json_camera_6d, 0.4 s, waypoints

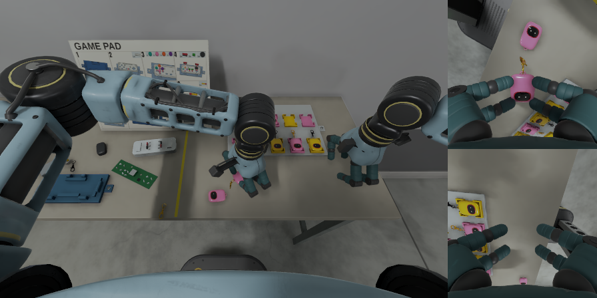R 299 49 495, 0 56 83, 12 82 -56, 38, tips 19 -27 111, 19 27 111, -19 27 111, -19 -27 111. L 51 75 504, 0 56 83, -51 -72 48, 22, tips 18 20 107, 19 -19 108, -19 -18 108, -19 18 107. Base. Head 0 56. Camera 1320, 0 -56 -83
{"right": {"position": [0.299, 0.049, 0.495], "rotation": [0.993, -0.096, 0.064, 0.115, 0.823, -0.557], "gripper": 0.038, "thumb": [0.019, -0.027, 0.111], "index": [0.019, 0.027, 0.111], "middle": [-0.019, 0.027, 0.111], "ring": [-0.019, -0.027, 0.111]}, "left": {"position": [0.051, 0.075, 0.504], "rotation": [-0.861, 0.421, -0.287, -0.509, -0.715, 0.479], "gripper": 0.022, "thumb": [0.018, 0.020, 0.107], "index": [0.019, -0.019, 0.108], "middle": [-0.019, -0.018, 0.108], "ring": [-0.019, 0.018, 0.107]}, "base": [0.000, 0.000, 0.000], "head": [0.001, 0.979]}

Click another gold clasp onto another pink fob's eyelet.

{"right": {"position": [0.300, 0.049, 0.495], "rotation": [0.993, -0.096, 0.064, 0.115, 0.823, -0.556], "gripper": 0.038, "thumb": [0.019, -0.028, 0.111], "index": [0.019, 0.027, 0.111], "middle": [-0.019, 0.028, 0.111], "ring": [-0.019, -0.027, 0.111]}, "left": {"position": [0.052, 0.044, 0.524], "rotation": [-0.132, 0.825, -0.549, -0.991, -0.114, 0.066], "gripper": 0.007, "thumb": [0.019, 0.010, 0.099], "index": [0.019, -0.003, 0.095], "middle": [-0.019, -0.005, 0.099], "ring": [-0.019, 0.005, 0.099]}, "base": [0.000, 0.000, 0.000], "head": [-0.001, 0.977]}
